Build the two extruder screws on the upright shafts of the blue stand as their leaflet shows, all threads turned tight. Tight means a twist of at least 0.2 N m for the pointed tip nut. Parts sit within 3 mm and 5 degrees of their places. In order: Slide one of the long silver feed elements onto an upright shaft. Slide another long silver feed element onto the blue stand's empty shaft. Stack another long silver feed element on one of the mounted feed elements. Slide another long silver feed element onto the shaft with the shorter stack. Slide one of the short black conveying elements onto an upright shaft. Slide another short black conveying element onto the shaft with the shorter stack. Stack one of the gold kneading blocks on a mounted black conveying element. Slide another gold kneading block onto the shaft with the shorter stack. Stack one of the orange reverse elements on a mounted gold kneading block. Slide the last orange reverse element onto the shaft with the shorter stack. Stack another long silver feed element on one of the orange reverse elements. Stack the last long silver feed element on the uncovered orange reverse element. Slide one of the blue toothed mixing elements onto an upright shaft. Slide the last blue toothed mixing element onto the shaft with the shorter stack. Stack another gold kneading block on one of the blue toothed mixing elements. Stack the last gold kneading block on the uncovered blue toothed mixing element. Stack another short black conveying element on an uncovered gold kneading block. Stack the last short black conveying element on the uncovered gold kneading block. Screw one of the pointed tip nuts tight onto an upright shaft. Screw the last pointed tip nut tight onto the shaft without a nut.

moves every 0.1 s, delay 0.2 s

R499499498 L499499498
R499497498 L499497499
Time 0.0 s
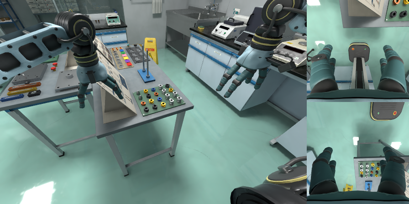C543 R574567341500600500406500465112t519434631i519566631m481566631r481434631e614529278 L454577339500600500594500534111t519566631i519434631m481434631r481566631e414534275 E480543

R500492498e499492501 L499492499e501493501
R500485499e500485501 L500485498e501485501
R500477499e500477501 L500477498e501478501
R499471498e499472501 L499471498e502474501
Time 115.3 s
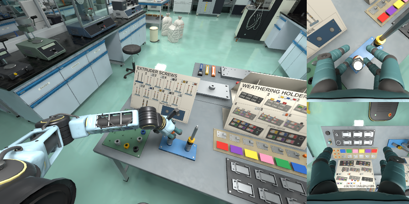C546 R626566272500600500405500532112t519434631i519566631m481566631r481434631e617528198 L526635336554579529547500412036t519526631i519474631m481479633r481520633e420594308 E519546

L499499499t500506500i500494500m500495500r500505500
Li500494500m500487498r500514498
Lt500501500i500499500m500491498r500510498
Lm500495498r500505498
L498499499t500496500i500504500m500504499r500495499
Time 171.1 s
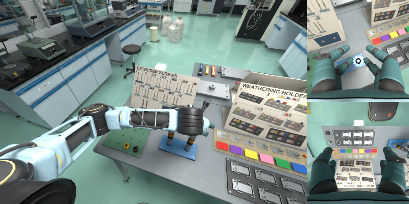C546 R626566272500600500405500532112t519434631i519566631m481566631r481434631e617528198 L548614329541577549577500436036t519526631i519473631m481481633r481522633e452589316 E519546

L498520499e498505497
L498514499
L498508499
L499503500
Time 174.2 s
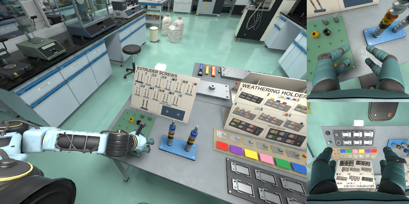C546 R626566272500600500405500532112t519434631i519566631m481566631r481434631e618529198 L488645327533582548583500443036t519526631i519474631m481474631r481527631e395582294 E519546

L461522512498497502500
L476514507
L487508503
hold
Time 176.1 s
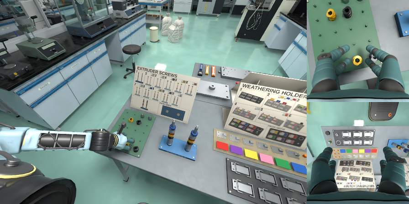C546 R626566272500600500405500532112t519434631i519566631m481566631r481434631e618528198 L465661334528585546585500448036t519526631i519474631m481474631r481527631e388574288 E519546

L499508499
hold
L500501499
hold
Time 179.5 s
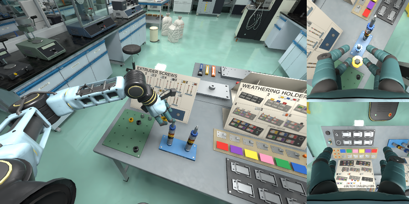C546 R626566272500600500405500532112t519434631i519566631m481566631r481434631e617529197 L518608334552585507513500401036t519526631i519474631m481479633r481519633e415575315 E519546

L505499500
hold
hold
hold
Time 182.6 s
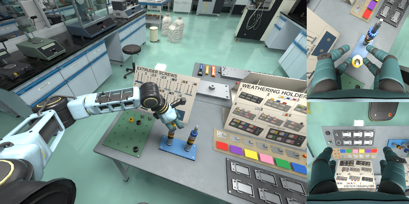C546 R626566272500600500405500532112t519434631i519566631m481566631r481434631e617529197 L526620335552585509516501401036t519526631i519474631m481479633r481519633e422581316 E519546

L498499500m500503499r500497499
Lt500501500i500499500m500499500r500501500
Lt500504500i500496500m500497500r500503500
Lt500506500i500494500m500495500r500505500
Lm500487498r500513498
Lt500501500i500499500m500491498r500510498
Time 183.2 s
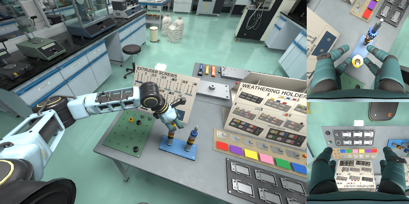C546 R626566272500600500405500532112t519434631i519566631m481566631r481434631e617529197 L526620335552585509517500401040t519529631i519472631m481477633r481522633e423581316 E519546

Lt500498500i500503500m500501498r500501499
L490498497t500496499i500506499m500511497r500490498
L477497495t500499500i500501500m500502499r500499500
L460500498t500494499i500509498m500508498r500492498
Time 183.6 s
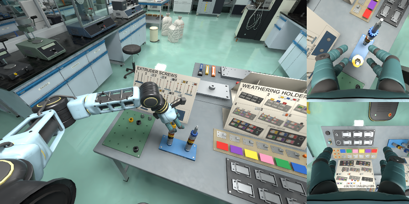C546 R626566272500600500405500532112t519434631i519566631m481566631r481434631e617529197 L526620335552585509516500401044t519530631i519470631m481470632r481530631e423581316 E519546

L446506504t500500501i500501500m500499500r500501500
L444516516500497499500t500496500i500508499m500507499r500492499
L449526528500492499500t500500501i500498501m500497501r500503501
L456533536501484498500e475493482
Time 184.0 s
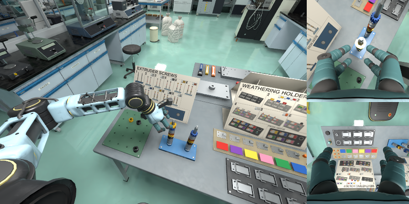C546 R626566272500600500405500532112t519434631i519566631m481566631r481434631e617529197 L511621336552585509517501401035t519527631i519476630m481476630r481524630e411579311 E519546

L459535540502477498500t500501500e481497484
L460535540503473497500e485499486
L459534540503471497500r500501500
L458533539503470496500
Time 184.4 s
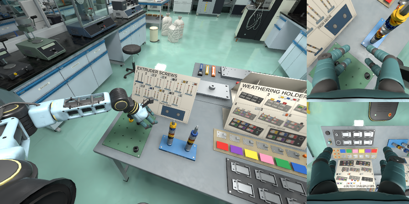C546 R626566272500600500405500532112t519434631i519566631m481566631r481434631e617529197 L495633349551583521537501407036t519527631i519474631m481474631r481526631e400576303 E519546

L457532539503470496500
L457532539504470496500
L457533539504470497500
L463529533503474497500
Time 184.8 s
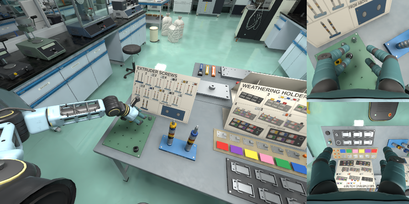C546 R626566272500600500405500532112t519434631i519566631m481566631r481434631e618529198 L480645365543580541568501427036t519527631i519474631m481474631r481527631e397578299 E519546

L471524526502479498500
L481515516502486499500
L489509509
hold
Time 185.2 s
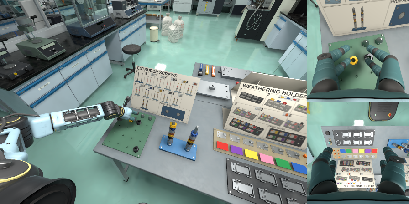C546 R626566272500600500405500532112t519434631i519566631m481566631r481434631e618529197 L467655376532577555587500451036t519527631i519474631m481474631r481527631e398582298 E519546

hold
hold
hold
hold
hold
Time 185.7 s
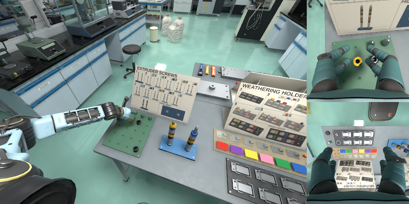C546 R626566272500600500405500532112t519434631i519566631m481566631r481434631e618529197 L465657378529577557589500454036t519527631i519474631m481474631r481527631e399584298 E519546

L501500499
hold
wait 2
L499509499
L499519499
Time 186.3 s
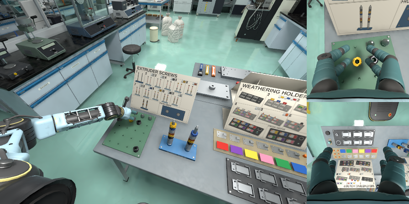C546 R626566272500600500405500532112t519434631i519566631m481566631r481434631e617529198 L466657378529577557589500454036t519527631i519474631m481474631r481527631e399584298 E519546

L499523499
L500520499
L500513499
L500508499
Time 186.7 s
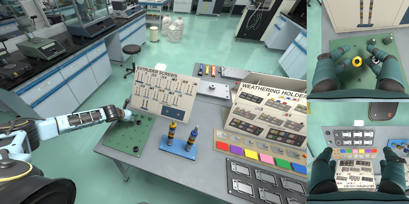C546 R626566272500600500405500532112t519434631i519566631m481566631r481434631e617529198 L466662378529577557589500454036t519527631i519474631m481474631r481527631e401587298 E519546

L499503499
hold
hold
hold
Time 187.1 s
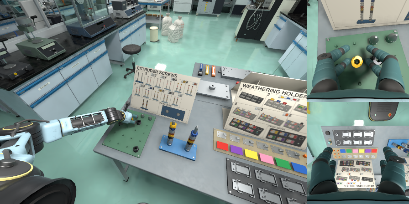C546 R626566272500600500405500532112t519434631i519566631m481566631r481434631e617529197 L466666378529577557589500454036t519527631i519474631m481474631r481527631e402589298 E519546

Lm500508500r500492500
hold
Lm500508500r500492500
Lm500508500r500492500
Lm500508500r500491500
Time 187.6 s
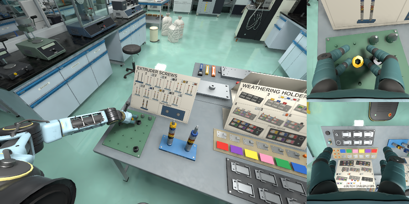C546 R626566272500600500405500532112t519434631i519566631m481566631r481434631e617529197 L466666378529577557589500454036t519527631i519474631m481479631r481521631e402589298 E519546

Lm500509499r500490499
Lm500510498
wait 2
L500494500
L501486499
L504473498500502500500e492485502
L510462494500504500500e490481503
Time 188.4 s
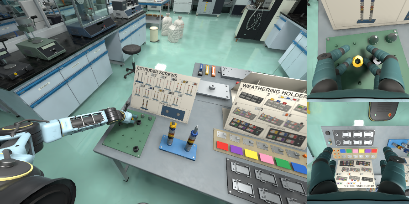C546 R626566272500600500405500532112t519434631i519566631m481566631r481434631e618528198 L466666378529577557589500454036t519527631i519474631m481479633r481520633e402589298 E519546

L523455488500509500500e492481504
L536453482500514499500e496484506
L546455478500517499500
L550458476500518500500
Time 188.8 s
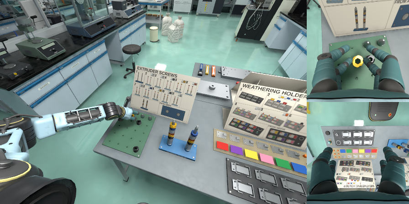C546 R626566272500600500405500532112t519434631i519566631m481566631r481434631e618529197 L470654376532577556587501450036t519527631i519474631m481479633r481520633e399583298 E519546

L552460475500518500500
L552460474500518500500
L553459474499518499500
L552459474499518500500
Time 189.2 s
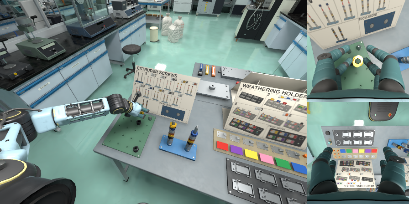C546 R626566272500600500405500532112t519434631i519566631m481566631r481434631e617528198 L487638368543577548574501433036t519527631i519474631m481479633r481520633e400580302 E519546

L552459475500518500500e525497521
L551460475500518499500
L552461474500518499500
L552462472500518499500
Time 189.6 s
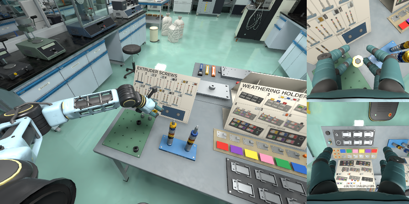C546 R626566272500600500405500532112t519434631i519566631m481566631r481434631e617529198 L507623359552577537557501418036t519527631i519474631m481480633r481521633e408580308 E519546

L551466468500518500500
L551472464500518500500
L549481458500518500500e540497515
L547489454500517499500
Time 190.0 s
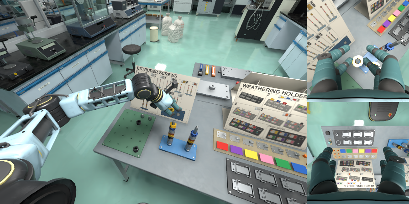C546 R626566272500600500405500532112t519434631i519566631m481566631r481434631e617529197 L526610349559577524537500407036t519527631i519474631m481480633r481521633e420579316 E519546

L538495458500514499500
L529498465499511499500
L517499477
L509499487
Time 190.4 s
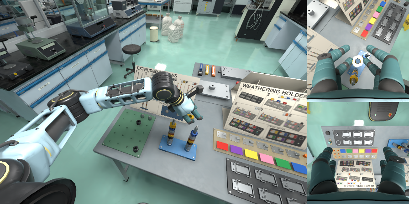C546 R626566271500600500405500532112t519434631i519566631m481566631r481434631e617528197 L544605333563577511517501401036t519527631i519474631m481480633r481521633e434579320 E519546

hold
hold
hold
hold
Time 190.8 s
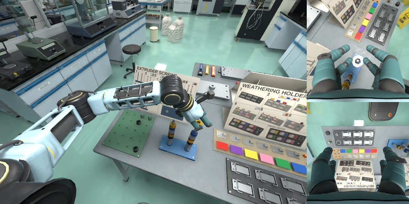C546 R626566272500600500405500532112t519434631i519566631m481566631r481434631e617528197 L549605327564577507512500401036t519527631i519474631m481480633r481521633e439580321 E519546

hold
hold
hold
L497500499
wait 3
L499502499
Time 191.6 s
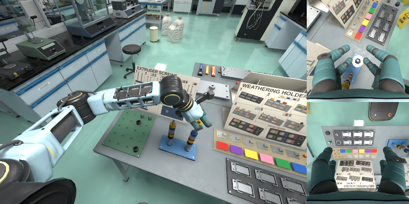C546 R626566271500600500405500532112t519434631i519566631m481566631r481434631e617528197 L549605327564577507512500401036t519527631i519474631m481480633r481521633e439580320 E519546

L500505499
L500509499
L500511500
L499512500
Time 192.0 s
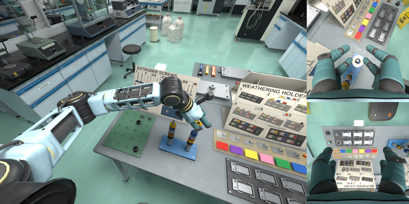C546 R626566272500600500405500532112t519434631i519566631m481566631r481434631e617528197 L549606327564577507512500401036t519527631i519474631m481480633r481521633e439580320 E519546

L498513500
L498513499501495500500
L498513500501490500500
L499512499
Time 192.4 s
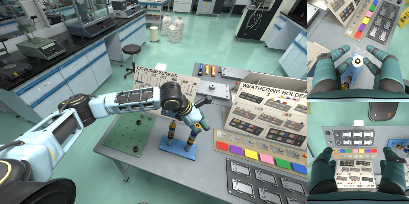C546 R626566271500600500405500532112t519434631i519566631m481566631r481434631e617528197 L549611327564577508512500401036t519527631i519474631m481480633r481521633e439582319 E519546

L499512499500496500500
L498513499e499503498
L498514500e499503498
L498512499e499502499
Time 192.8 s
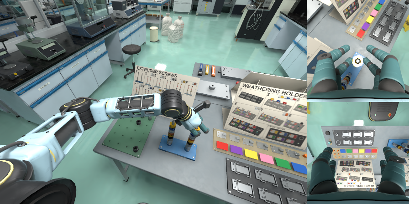C546 R626566272500600500405500532112t519434631i519566631m481566631r481434631e617529197 L549616327563577513520500402036t519527631i519474631m481480633r481521633e439585318 E519546

L498507499
hold
hold
Lm500507498r500493498
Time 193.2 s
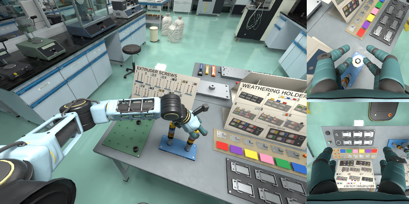C546 R626566272500600500405500532112t519434631i519566631m481566631r481434631e617529198 L549620327563577513521500402036t519527631i519474631m481479633r481521633e438586318 E519546

L499499500m500502499r500498499
Lt500501500i500499500m500499500r500501500
Lt500504500i500496500m500497500r500503500
Lt500506500i500494500m500495500r500505500
Lm500488499r500514498
Lt500501500i500498500m500491498r500509498
L498499499t500498500i500503500m500500498r500499498
L492493496t500495500i500505500
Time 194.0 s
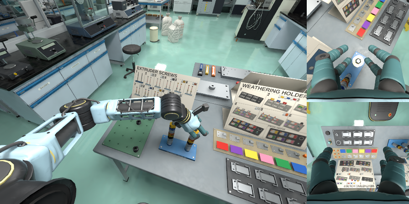C546 R626566272500600500405500532112t519434631i519566631m481566631r481434631e617528197 L549620327563577513521500402046t519532631i519469631m481474633r481527633e438586318 E519546

L482485492t500498500i500501500m500502499r500498499
L467477488500496500500t500492498i500512497m500512497r500488497
L452474485500492500500t500498499i500504499m500503499r500496499
L441480487500486500500t500491498i500513497m500513497r500487497
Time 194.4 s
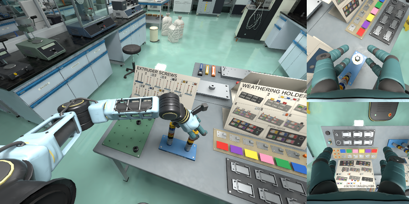C546 R626566272500600500405500532112t519434631i519566631m481566631r481434631e617529197 L546617326563577513521500402040t519529631i519472631m481472631r481528631e436585318 E519546

L435489491500481500500t500501501i500496501m500496501r500504501
L437503503500479500500e447489478
L441517516499478501500
L450529528499477501500m500496501
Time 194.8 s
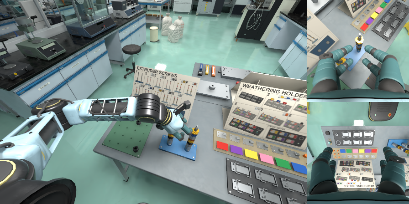C546 R626566272500600500405500532112t519434631i519566631m481566631r481434631e617529198 L527610322560576523536500407025t519522630i519481629m481481629r481519629e419582314 E519546

L458536537500477501500t500501500
L464539541500477500500
L467540543500478500500
L468541543501477500500
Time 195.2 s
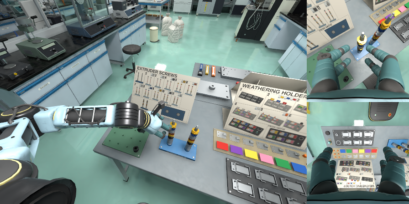C546 R626566272500600500405500532112t519434631i519566631m481566631r481434631e618529198 L509619332551577539560500420036t519526631i519474631m481474631r481526631e404580305 E519546

L468541543501477501500
L467541542501477501500e504510497
L467541543500477500500
L467541543501477500500
